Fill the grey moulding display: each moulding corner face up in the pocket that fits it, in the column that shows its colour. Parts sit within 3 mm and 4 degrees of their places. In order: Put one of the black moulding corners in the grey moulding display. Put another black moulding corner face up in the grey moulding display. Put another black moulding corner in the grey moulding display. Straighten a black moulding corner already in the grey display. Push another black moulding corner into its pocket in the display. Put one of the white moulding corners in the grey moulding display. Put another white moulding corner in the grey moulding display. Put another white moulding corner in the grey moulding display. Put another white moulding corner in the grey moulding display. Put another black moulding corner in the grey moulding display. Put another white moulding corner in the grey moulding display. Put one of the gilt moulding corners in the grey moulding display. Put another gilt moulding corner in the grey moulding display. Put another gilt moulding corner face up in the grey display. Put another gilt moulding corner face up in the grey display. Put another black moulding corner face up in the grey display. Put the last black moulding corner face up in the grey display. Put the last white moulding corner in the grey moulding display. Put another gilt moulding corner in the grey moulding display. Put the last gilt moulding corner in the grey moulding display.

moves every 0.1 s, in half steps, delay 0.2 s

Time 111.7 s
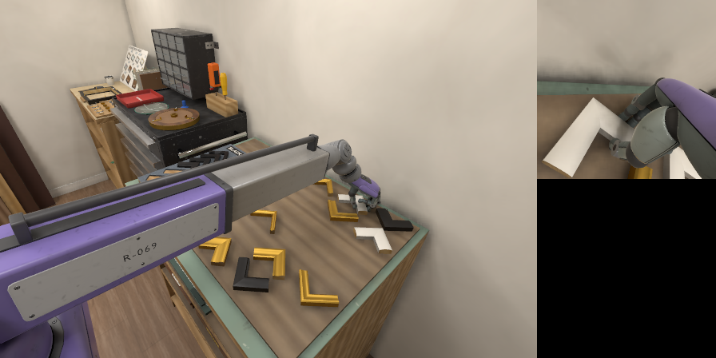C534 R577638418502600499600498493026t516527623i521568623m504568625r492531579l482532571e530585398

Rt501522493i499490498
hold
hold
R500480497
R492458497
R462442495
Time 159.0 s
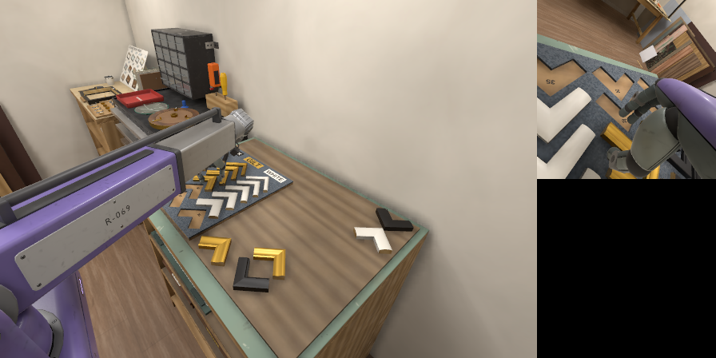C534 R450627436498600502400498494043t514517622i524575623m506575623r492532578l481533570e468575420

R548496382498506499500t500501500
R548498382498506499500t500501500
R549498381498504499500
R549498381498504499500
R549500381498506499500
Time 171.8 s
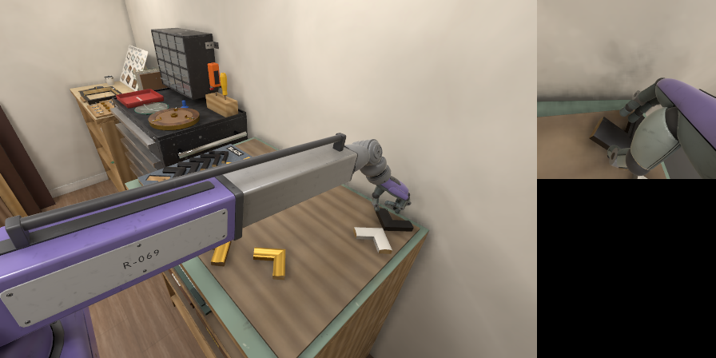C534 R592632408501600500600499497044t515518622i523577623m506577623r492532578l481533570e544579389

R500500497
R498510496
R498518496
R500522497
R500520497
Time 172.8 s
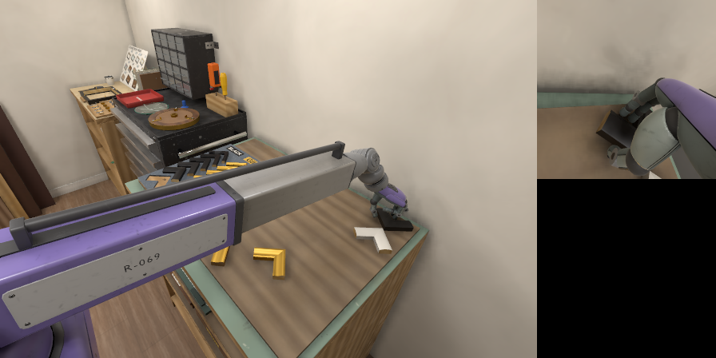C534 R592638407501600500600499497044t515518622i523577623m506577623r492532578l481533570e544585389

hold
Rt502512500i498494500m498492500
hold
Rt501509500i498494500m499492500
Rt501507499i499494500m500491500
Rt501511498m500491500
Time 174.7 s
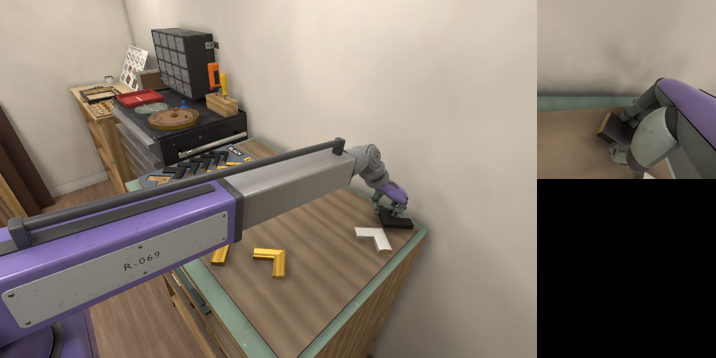C534 R592634408501600500600499498030t515523622i521568623m503568625r492532578l481533570e544581389

R377478522500442500500
R371490524500438500500
R371496524502438501500
R372498526502440501500
R374498524502440501500
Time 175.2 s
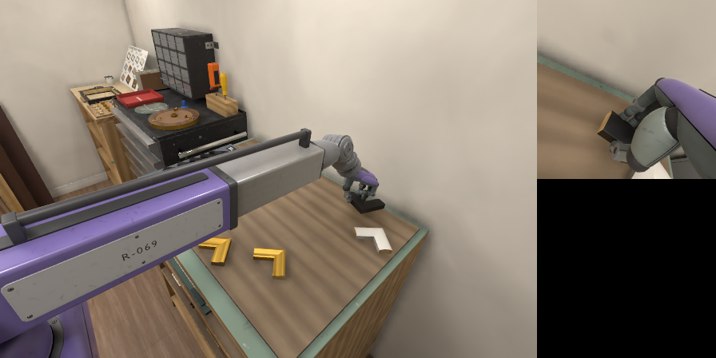C534 R564625413502600500591499542030t515525622i522569624m503570625r492532578l481533570e521573381

R370498526502438501500
R371498524500438503500
R372498526500438503500
R370500526500436503500
R374500524500438503500
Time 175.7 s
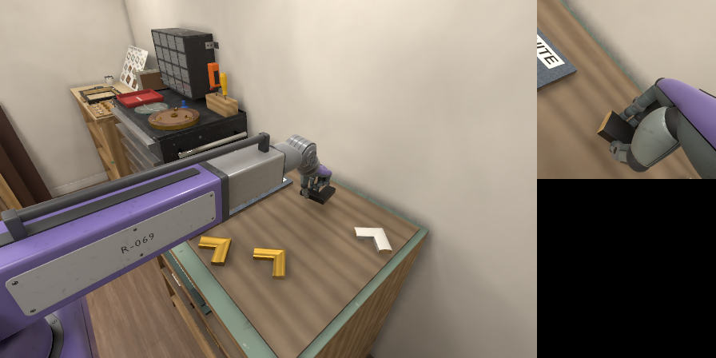C534 R530625420502600501555499584030t515525622i522569624m503570625r492532578l481533570e500573376

R371500524500438503500
R371498524500438503500
R371498524500438503500
R372498526500438503500
R372500526500438503500
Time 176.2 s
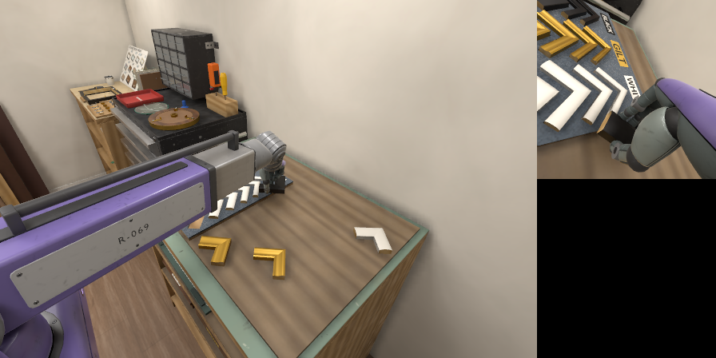C534 R495625427501600501501499600030t515525622i522569624m503570625r492532578l481533570e484573379

R372500526499438502500
R371500524499438502500
R372498526500438503500
R372498526500438503500
R371498524500438503500
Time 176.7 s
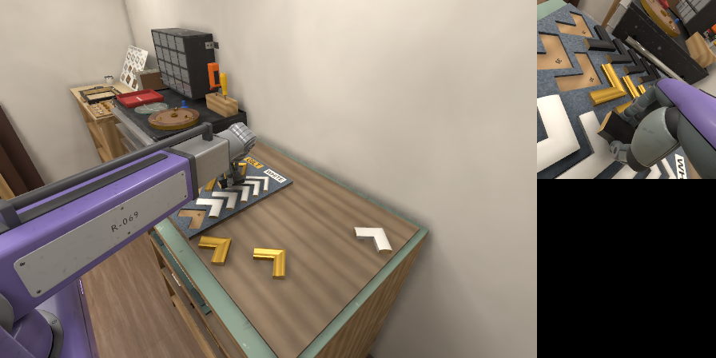C534 R461625434501600501446500584030t515525622i522569624m503570625r492532578l481533570e467573390

R370498526500438503500
R372500526499438502500
R372502526499438502500
R378504525499442502500
R390510521500448503500
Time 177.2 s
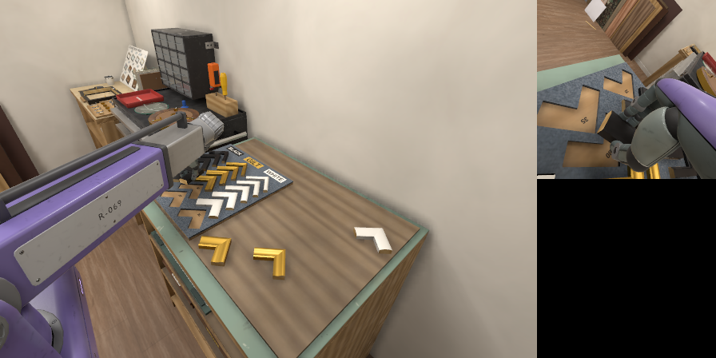C534 R426625441500600501409500542030t515525622i522569624m503570625r492532578l481533570e447573408

R421518515500462503500
R449524511499476502500
R475516504499488502500
hold
hold
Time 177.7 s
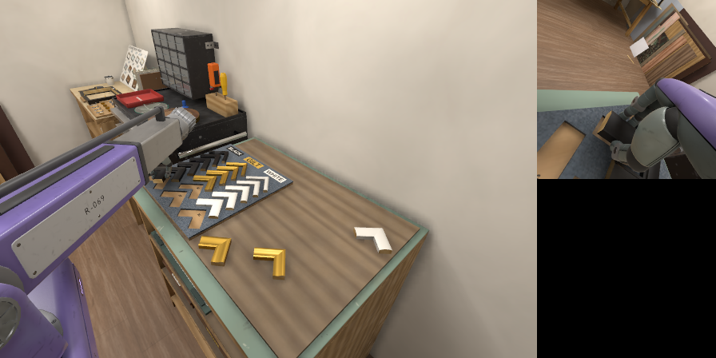C534 R402629446499600500400499502030t515525622i522570624m503570625r492532578l481533570e428576424

R501498498
hold
hold
R501498498
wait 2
R502504497502502501500
R502508497502504504500
R502510497504506505500
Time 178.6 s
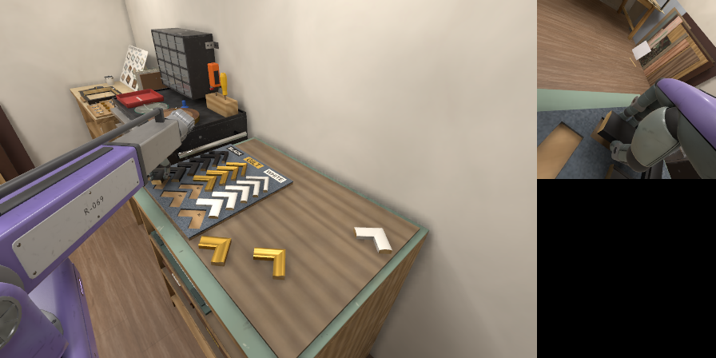C534 R401630446498600500400498501030t515525622i522570624m503570625r492532578l481533570e427577425

R502512497504506505500
R501512498
R501512498
R500508497
R500506497
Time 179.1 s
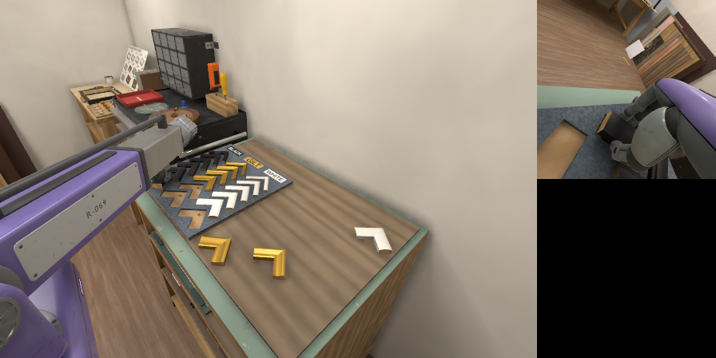C534 R401634446495600502400495505030t515525622i522570624m503570625r492532578l481533570e429581423

hold
hold
hold
R501500498t501513497i500495500m500495499
Rt500499500i500499500m500499500
Ri500501500m500501500
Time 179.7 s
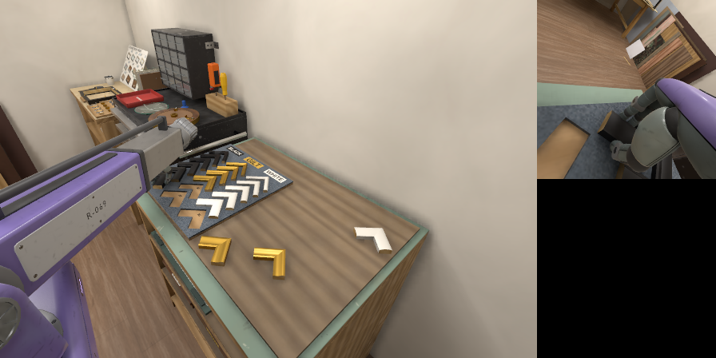C534 R401635446495600502400495505030t515525622i522570624m503570625r492532578l481533570e429583423

Rt500499500
Rt500499500i500501500m500501499
Rt500498500
Rt500494500i499504499m500504499
Rt500491500i501510499m501506499
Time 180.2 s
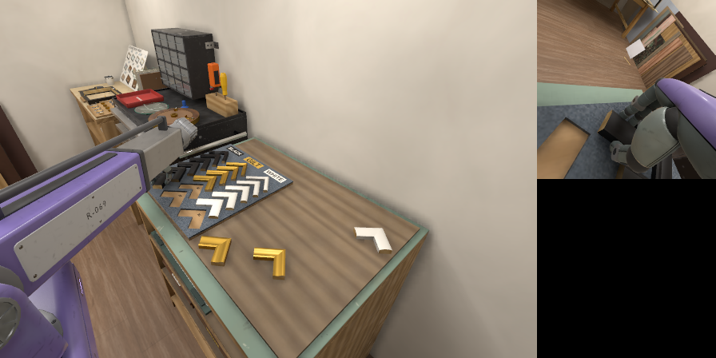C534 R401635446495600502400495505033t515524622i522572624m503572625r492532578l481533570e429583423

Rt500491500i502505499m502503499
Ri502499500m503499499
R500490497t500492501i501498500m502500499
R501478496
R500464493t500499501
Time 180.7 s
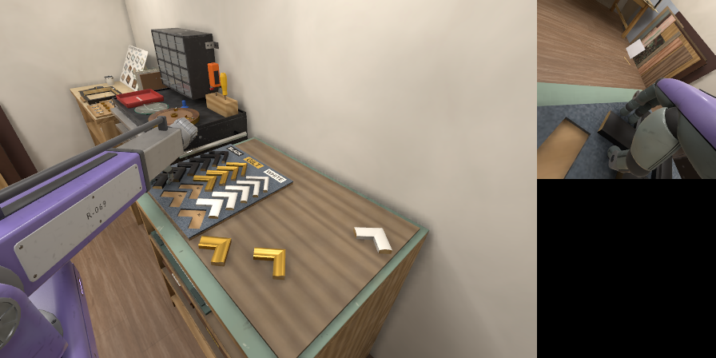C534 R401635446495600502400495505045t515516621i523577623m505576623r492532578l481533570e429583423

R504456491499502502500t500504500
R539462483499518502500t500506500
R578474476500538500500
R606486464500552500500
R616492456502558501500
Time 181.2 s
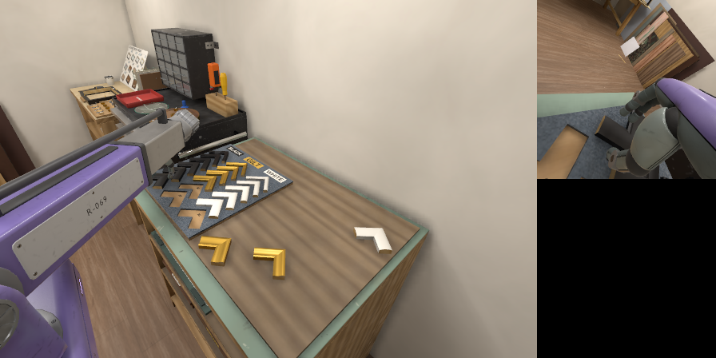C534 R407627444495600502401495514046t515516622i523577623m506577623r492532578l481533570e432576419

R619496452502560501500
R619498452500560500500
R621498453498560499500
R621498453498560499500
R620500454500560500500
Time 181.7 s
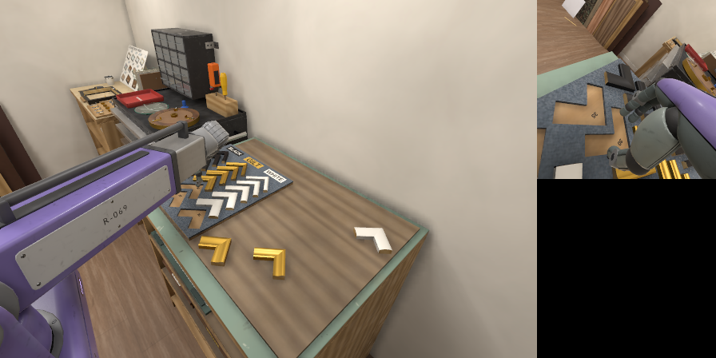C534 R438625433495600505423493563045t515517622i523577623m506577623r492532578l481533570e453574394

R618500453500560500500
R619498452498560499500
R621498453500560497500
R620500454500560497500
R621500453498560499500
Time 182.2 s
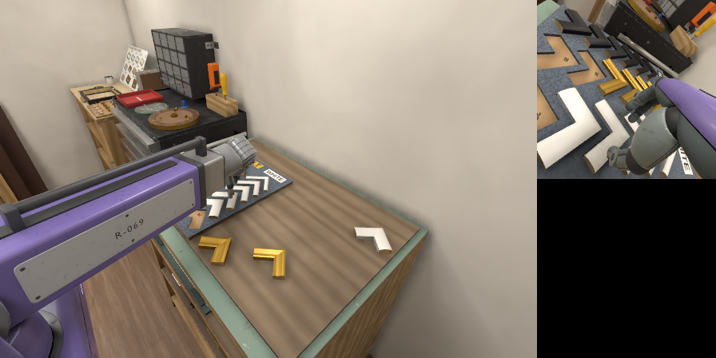C534 R470625421497600506468493594045t515517622i523577623m506577623r492532578l481533570e469574373

R621498453498560499500
R621498453498562499500
R620498454498560499500
R621498455498560499500
R621498455498560499500
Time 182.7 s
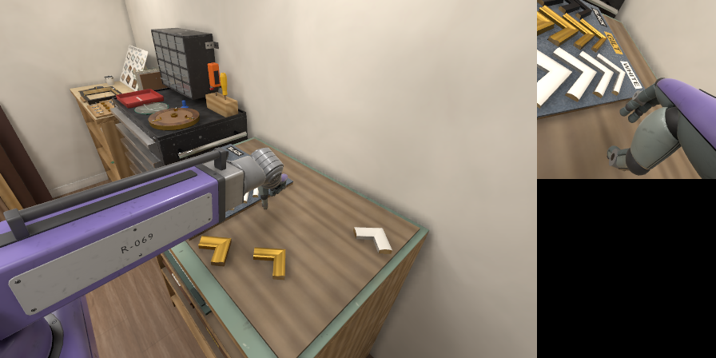C534 R502625408500600506523494597045t515517622i523577623m506577623r492532578l481533570e481574360

R620498454498562499500
R623498454498562499500
R621498455497560500500
R621498455497560500500
R623500454497562498500
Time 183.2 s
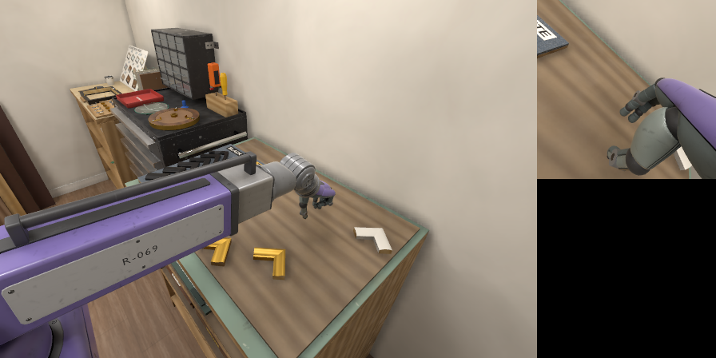C534 R534625397501600505571496570045t515517622i523577623m506577623r492532578l481533570e496574356

R621500453496562499500
R619502456496560499500
R615508458496556499500
R602516462498552499500
R576524472498540499500
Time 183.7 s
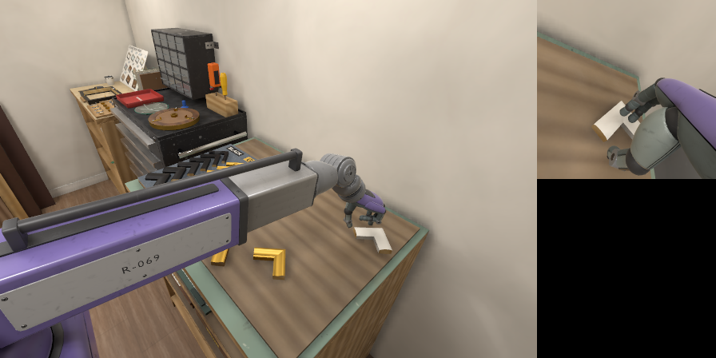C534 R567626385501600502598499522045t515517622i523577623m506577623r492532578l481533570e517573359

R545530485498524499500
R520522492
R505508496498502499500
R500500497
hold
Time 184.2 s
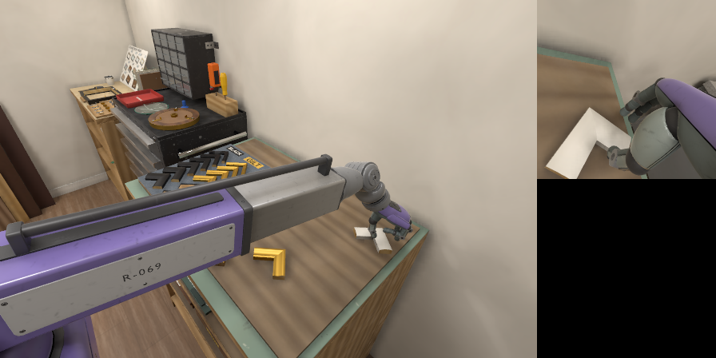C534 R581632379501600501600499497045t515517622i523577623m506577623r492532578l481533570e532579362

hold
R498506499
R498518499
R498522499
R500522497
R500516497
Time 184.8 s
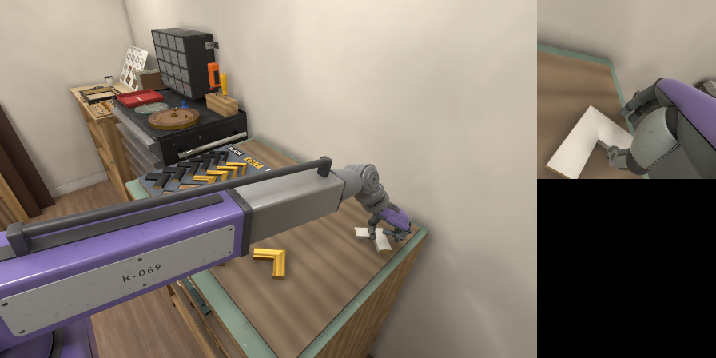C534 R581634379501600500600499497045t515517622i523577623m506577623r492532578l481533570e532581362

R498512499
hold
hold
R500498497
hold
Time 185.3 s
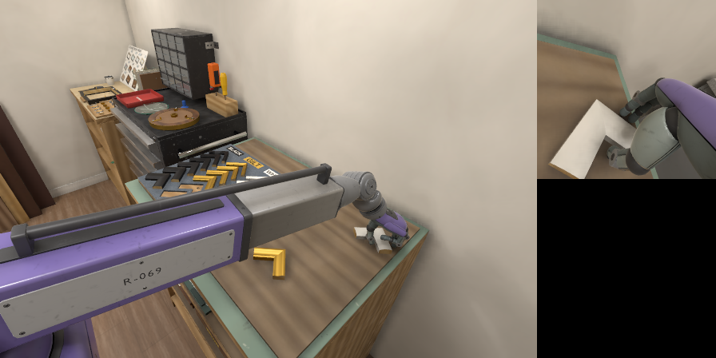C534 R581638379501600500600499497045t515517622i523577623m506577623r492532578l481533570e532584362

hold
hold
hold
R497498498
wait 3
Rt502511500i498494501m498492501
Rt502512500
Ri498494500m499491500
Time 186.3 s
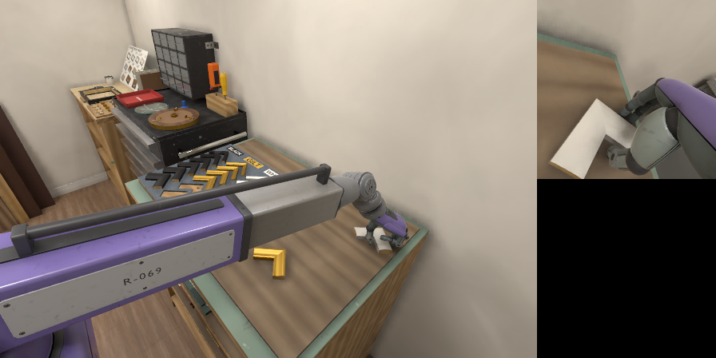C534 R581638379501600500600499497044t515518622i523577623m506577623r492532578l481533570e531584362

Rt501508499i499492499m500491498
Rt501512498i499487498m500488497
Rt501516496i500486498
Rt501519495
Rt501521494
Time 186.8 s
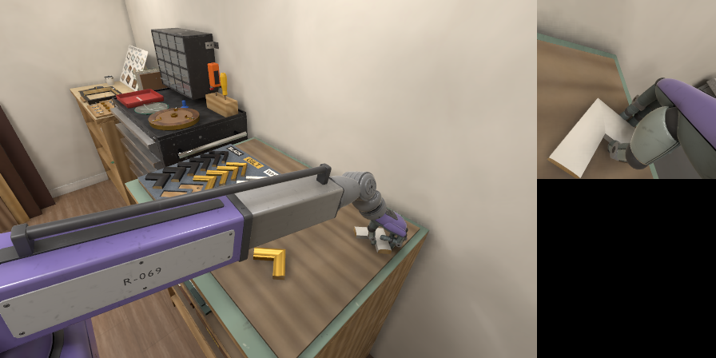C534 R581638379501600500600499497030t517524624i521569623m504569624r492532578l481533570e531584362

Rt501523494
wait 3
R500476497
R494454501
R465442515
R429444531
R401458543
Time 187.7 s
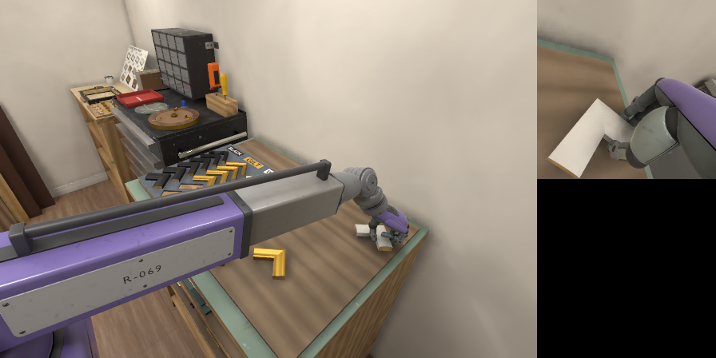C534 R580634379501600500600499497030t517525624i522569624m503569624r492532578l481533570e531580362

R388478549
R381492551
R383498552
R380498553
R381500551499498502500
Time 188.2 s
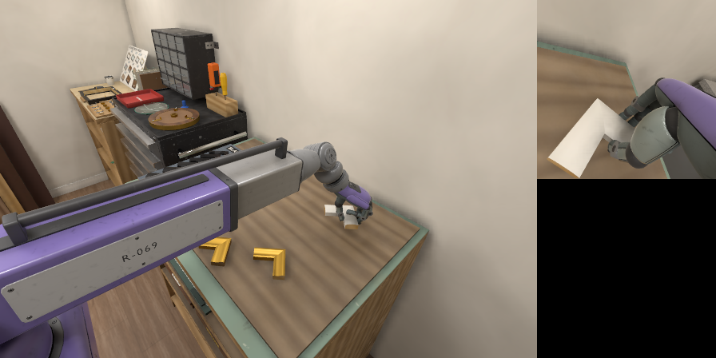C534 R555625391502600500600498497030t517525624i522569624m503569624r492532578l481533570e508573371

R380500553
R383500552502498501500
R383500552
R382500554500498503500
R382498554
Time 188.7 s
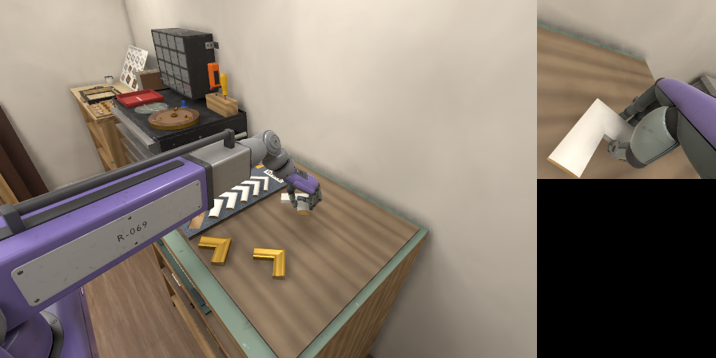C534 R523625405502600500600498498030t517525624i522569624m503569624r492532578l481533570e480573381

R383498552
R380500553
R383500552
R390500550500498503500
R400500545
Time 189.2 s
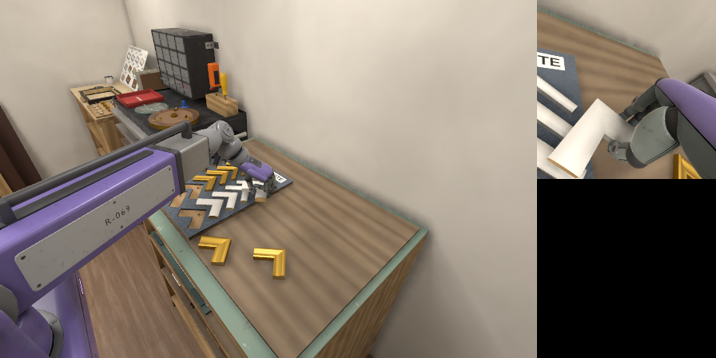C534 R491625420502600500600498499030t517525624i522569624m503569624r492532578l481533570e454573393

R419498536
R446498525
R472500512
R492500501
hold
